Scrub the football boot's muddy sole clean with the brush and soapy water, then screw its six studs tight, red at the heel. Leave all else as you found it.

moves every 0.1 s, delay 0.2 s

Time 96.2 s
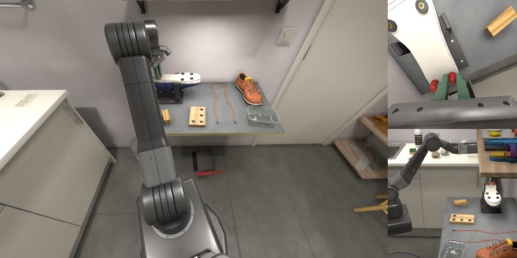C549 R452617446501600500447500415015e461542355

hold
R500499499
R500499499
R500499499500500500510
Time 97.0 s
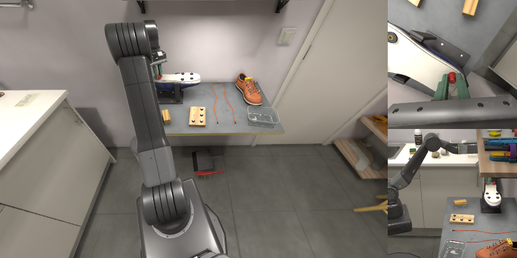C549 R452617446501600500419500441015e461542355

hold
R500499499500497500500
R500499499500478500500
R500499499500457501500
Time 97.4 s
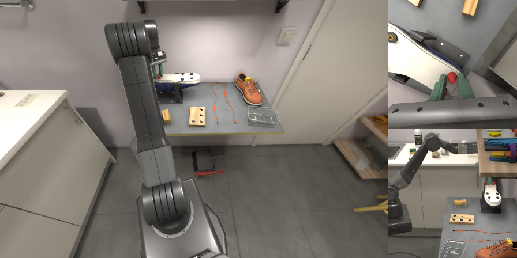C549 R452616446501600500419500441025e461542355

R500499499500448501500
R501499499501446500500
R500500499501446500500
R500499498500446500500
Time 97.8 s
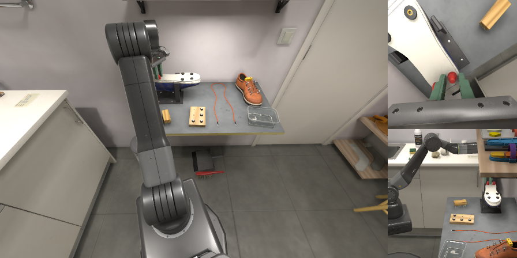C549 R452616446500600500468500405025e461541355

R500499499500446500500
R500499499500446500500
R500499499500446500500
R500499499500445500500
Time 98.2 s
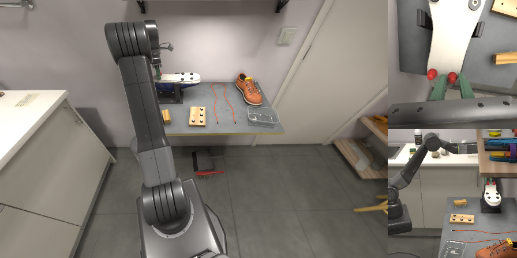C549 R452616446500600500546500411025e461541355

R500499499500445500500
R500500499500446500500
R500500499500446500500
R500499499500446500500
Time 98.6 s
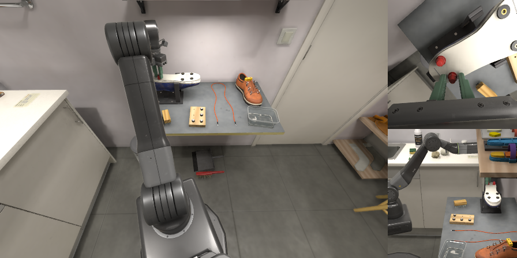C549 R452616446500600500596500472025e461541355

R500499499500446500500
R500499498500446500500
R500499498500446500500
R500499499501446500500
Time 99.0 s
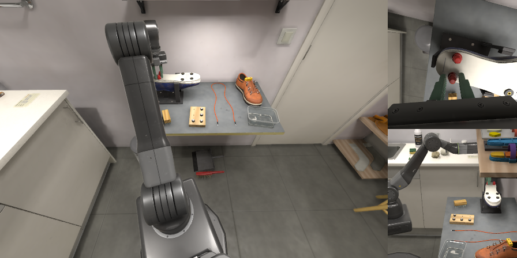C549 R452617446500600500587501550025e461541355

R500499499501446500500
R500499499500446500500
R500499499500445500500
R500500499500445500500
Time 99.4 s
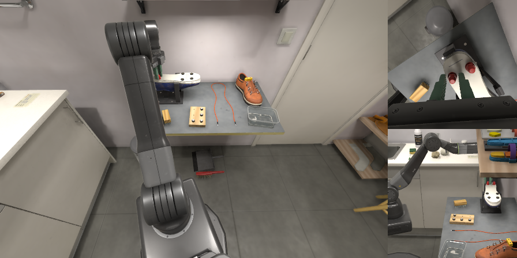C549 R452616446500600500524500597025e461541355

R500499499500446500500
R500499499500446500500
R500499499501446500500
R500499499501450500500
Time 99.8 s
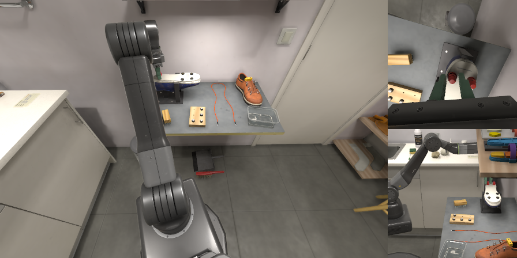C549 R452616446500600499447500585025e461542355

R500499499500468500500
R500499499500488500500
hold
R501499498500500500475
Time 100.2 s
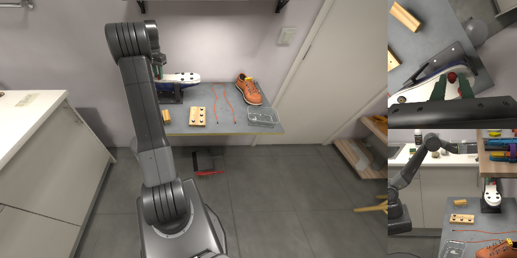C549 R452617446500600500409500541025e461542355

hold
hold
hold
hold
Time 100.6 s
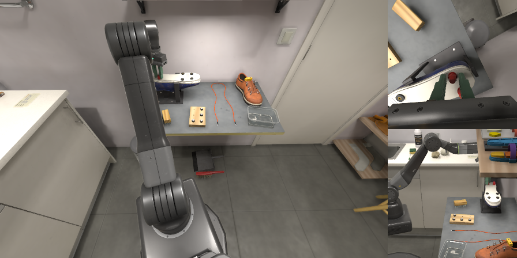C549 R452617446500600500409500540021e461541355

hold
R500499499500504500500
R500499499500523500500
R500499499500543500500
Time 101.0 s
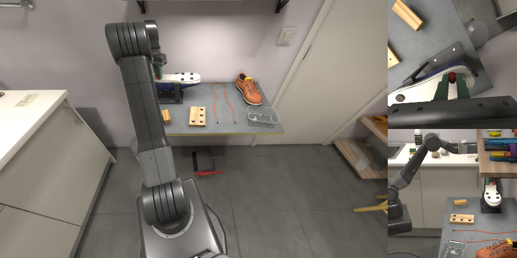C549 R452617446500600500409500541015e461541355

R500499499500553500500
R500499499500555500500
R500499499500555500500
R500499499500555500500
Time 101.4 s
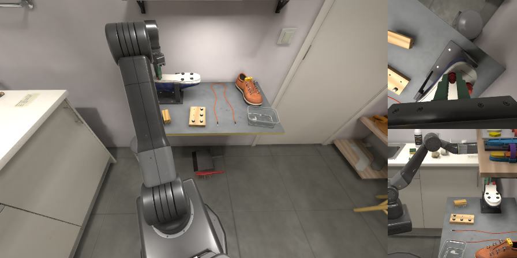C549 R452617446500600500450500587015e461541355

R500499499500555500500
R500499499500555500500
R500499499500555500500
R500499499500555500500
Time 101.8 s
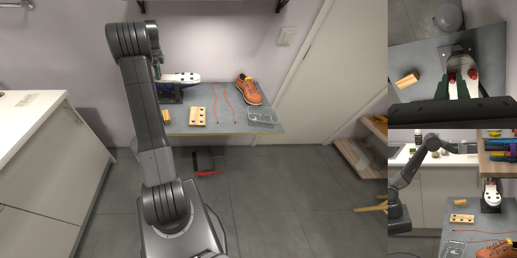C549 R452617446500600500529500596015e461541355

R500499499500555500500
R500499499500555500500
R500499499500555500500
R500499499500555500500
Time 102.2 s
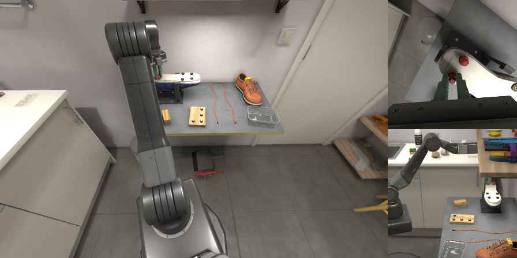C549 R452617446500600500590500544015e461541355

R500499499500555500500
R500499499500555500500
R500499499500555500500
R500499498500555500500
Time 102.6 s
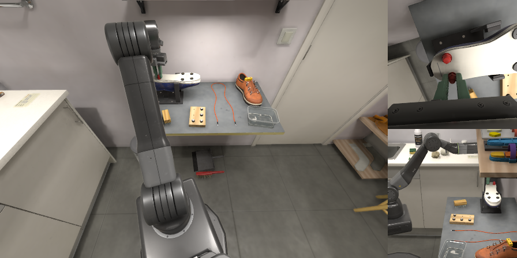C549 R452617446500600500594500465015e461541355

R500499498500555500500
R500499499500553500500
R500499499500541500500
R500499499500528500500
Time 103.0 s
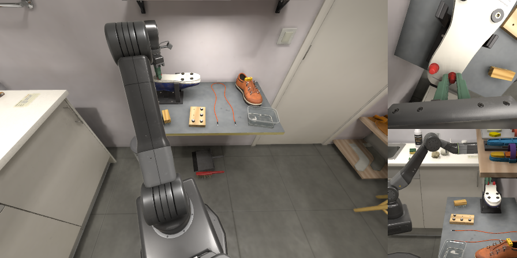C549 R452617446500600500539500408015e461541355

R500499498500521500500
R500499498500520500500
R500499498500521500500
R500499499500498500500
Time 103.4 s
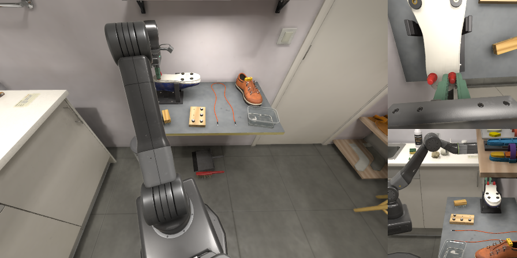C549 R452617446500600500499500400015e461541355

hold
hold
hold
hold
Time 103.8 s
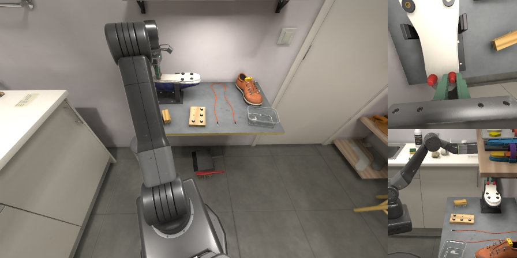C549 R452617446500600500497500400015e461541355

R500499499500500500516
hold
hold
hold
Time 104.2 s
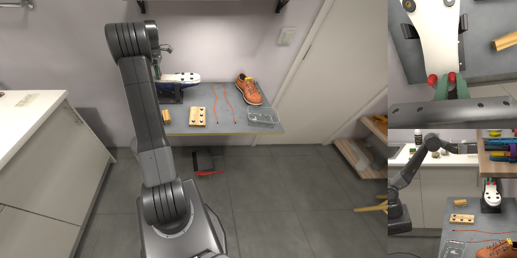C549 R452617446500600500497500400015e461542355

hold
R500494499
R501487498
R504481496500495500500
